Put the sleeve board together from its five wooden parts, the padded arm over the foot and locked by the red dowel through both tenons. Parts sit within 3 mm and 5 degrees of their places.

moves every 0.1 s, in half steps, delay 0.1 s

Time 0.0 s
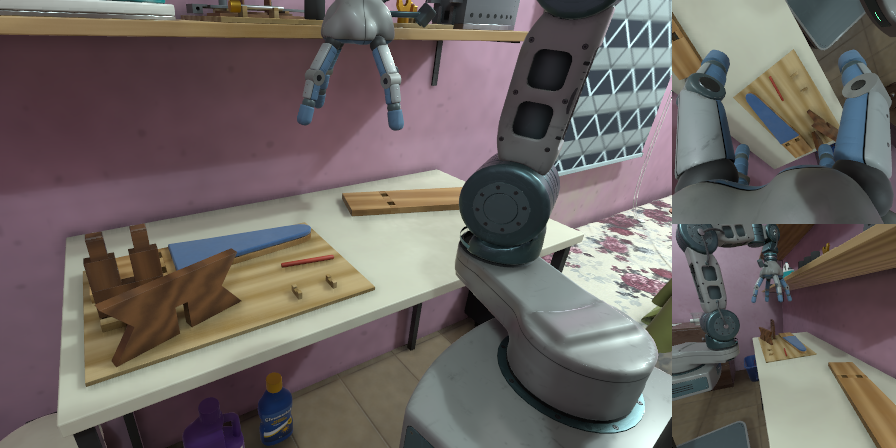C526 R508527413500600500422500438160t500407658i593500658m500593658r407500658e566482375

hold
B501500504
B502500514
B504500528
R498500499 B507500541
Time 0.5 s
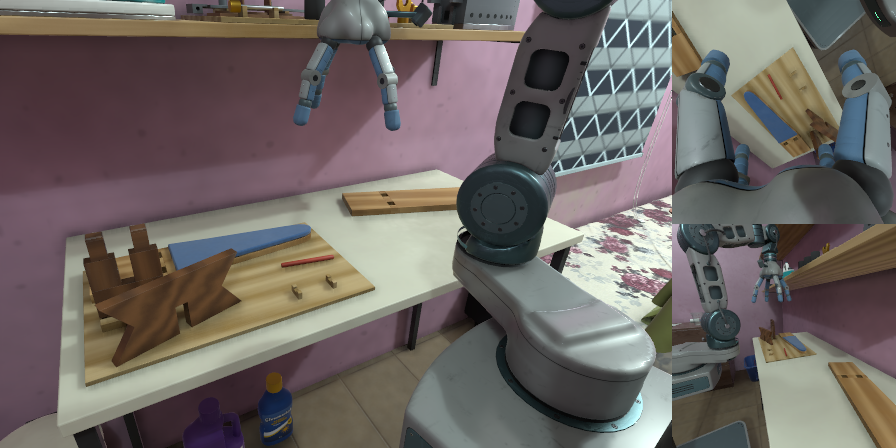C526 R506527412500600500423500436160t500407658i593500658m500593658r407500658e565482375

R498500499 B509500552
R498500499 B510501560
R499500497 B511501567
B512501571
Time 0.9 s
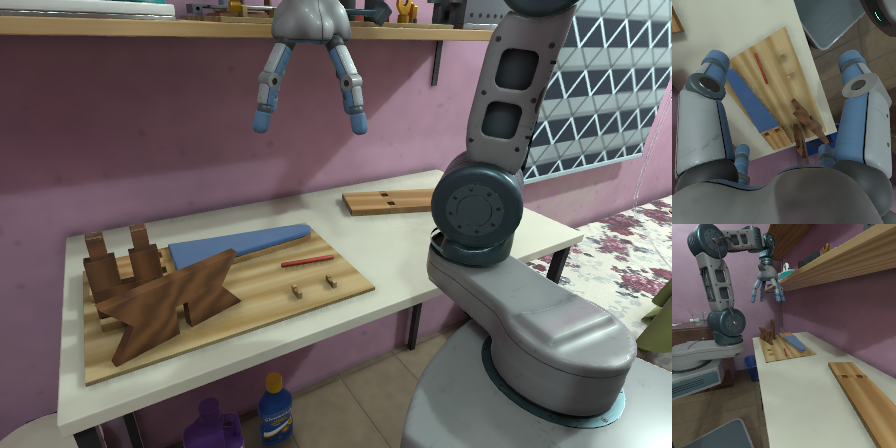C526 R489527401500600500435500424160t500407658i593500658m500593658r407500658e555482375

B513501573
B512501572
B511501569
B511501563
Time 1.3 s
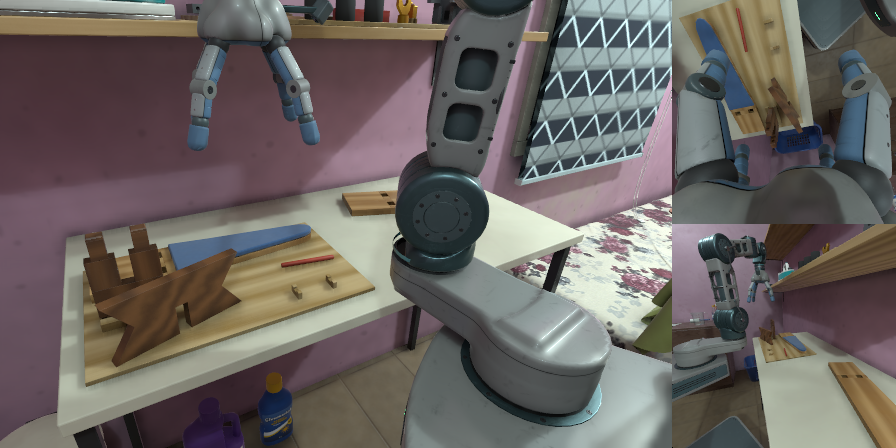C526 R471527382500600500454500411160t500407658i593500658m500593658r407500658e541482371

B510501554
B508500544
B505500532
B503500520
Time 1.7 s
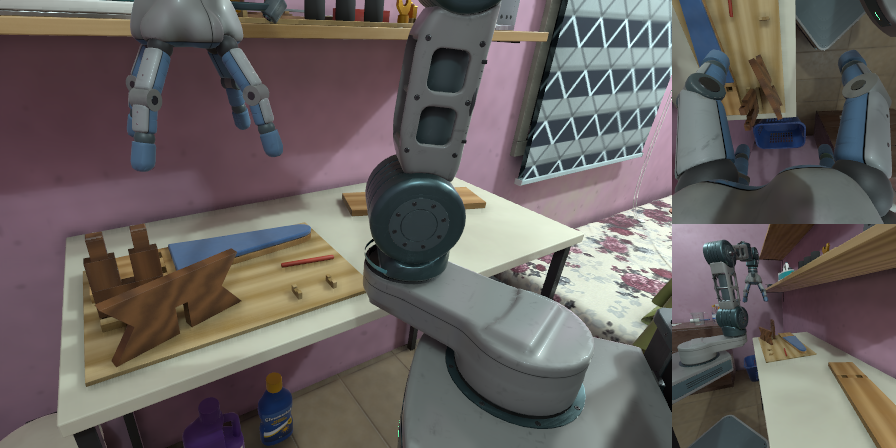C526 R461527367500600500469500405160t500407658i593500658m500593658r407500658e531482367

R501500503
hold
hold
hold
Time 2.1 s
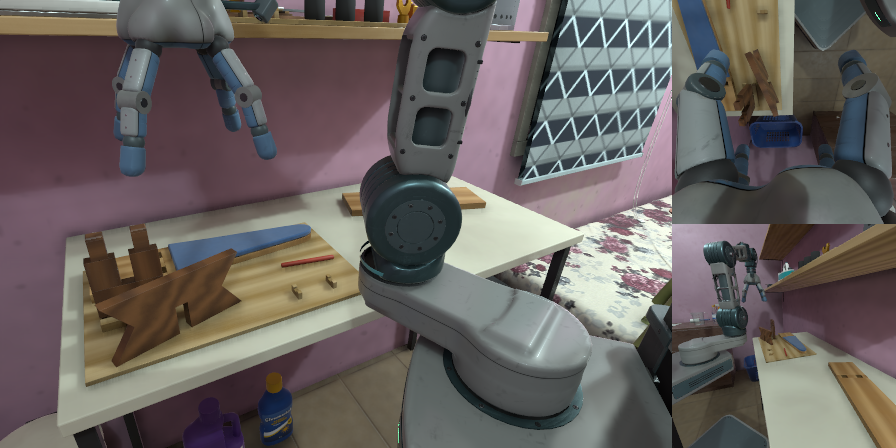C526 R460527365500600500471500404160t500407658i593500658m500593658r407500658e529482366

hold
R500502500
R500512500e500512500
R500528500e500530500
R500540500e500542500
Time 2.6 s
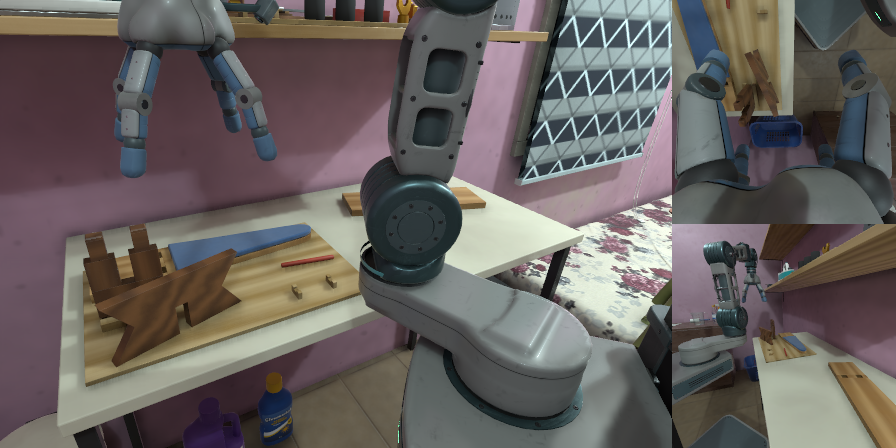C526 R460528365500600500471500404160t500407658i593500658m500593658r407500658e529483366

R500542500e500544500
R500534500e500538500
R500518500e500522500
hold
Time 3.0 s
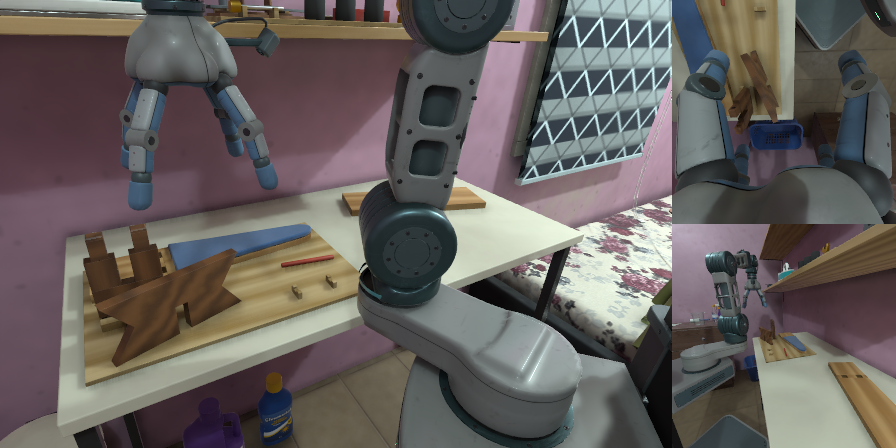C526 R460537365500600500471500404160t500407658i593500658m500593658r407500658e529492366

hold
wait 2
Rt500499500i501500500m500501500r499500500
Rt500494497i507500497m500507497r493500497
Rt500484491i516500491m500516491r484500491
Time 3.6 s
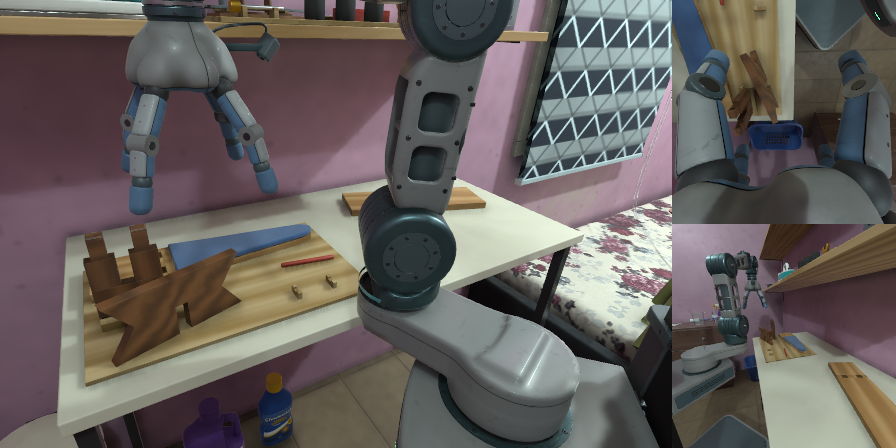C526 R460537365500600500471500404160t500406657i594500658m500594658r406500658e529492366

Rt500477485i523500485m500523485r477500485
Rt500479486i522500485m500522485r478500485
Rt500487490i514500489m500514489r486500489
hold
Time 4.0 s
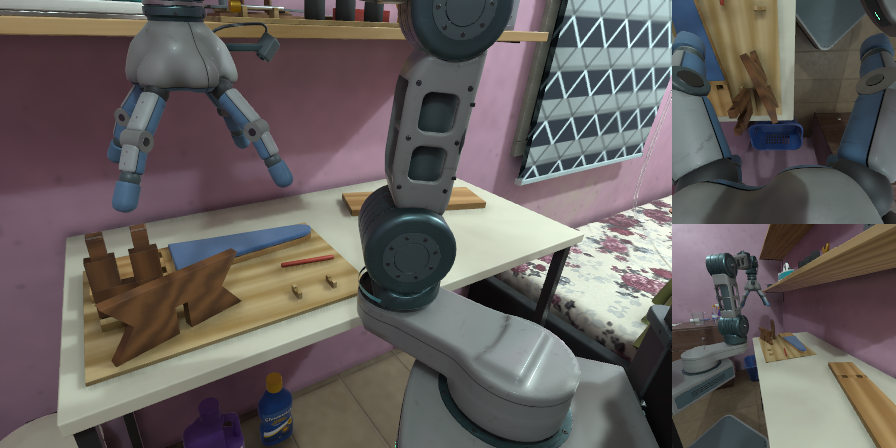C526 R460537365500600500471500404160t500381642i618500643m500618643r382500643e529492366

hold
hold
R520506520t500510506i491500506m500491506r509500506
R543512546t500514509i487500509m500487509r513500509
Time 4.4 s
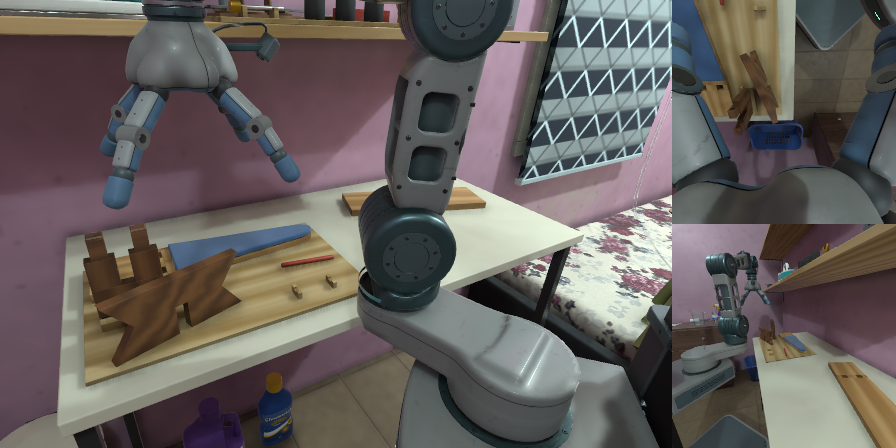C526 R460537365500600500471500404160t500378639i620500640m500620640r380500640e529492366

R564520569500502500500t500507505i495500504m500495504r505500504
R574530581500504500500t500505503i490500506m500490506r510500506
R579538585500504500500i495500503m500495503r505500503
R581542586500504500500t500503502i497500502m500497502r503500502
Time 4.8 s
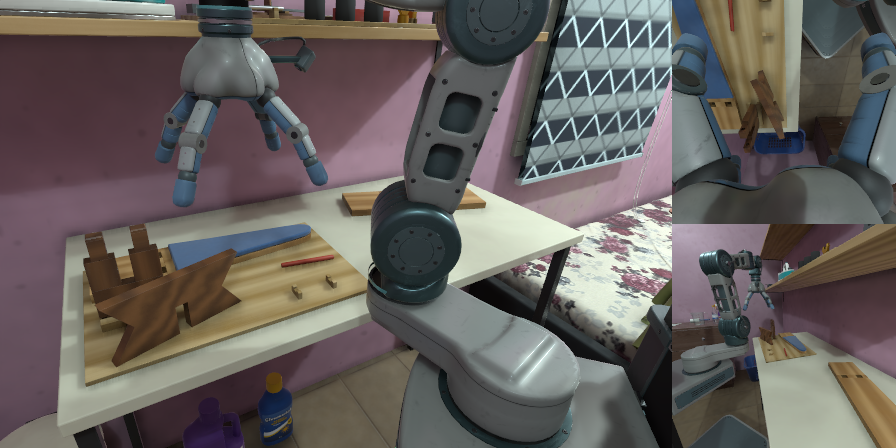C526 R472542378500600500470500405160t500389646i611500647m500611647r389500647e541493369

R579546585501506498500
R577550584501506498500t500501501
R575552584500506500500
R577552584500506500500
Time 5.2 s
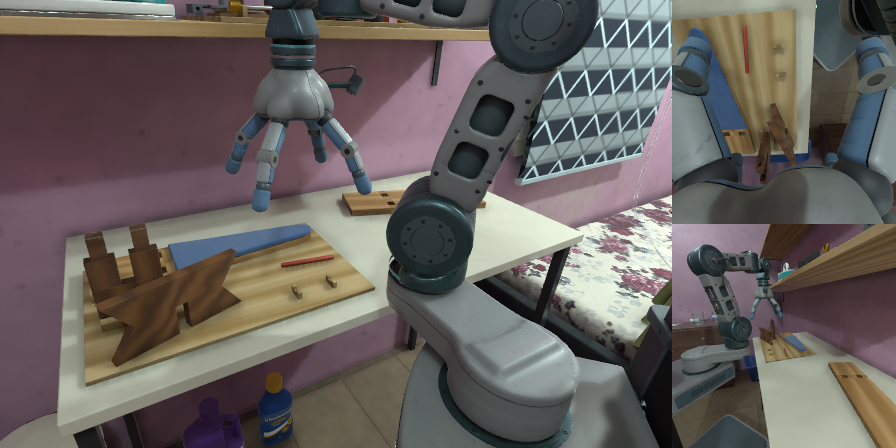C526 R488552396500600500466500406160t500392648i608500649m500608649r392500649e554495368

R575554584502506501500
R574554583502506501500
R574554583503506499500
R573556585503506499500
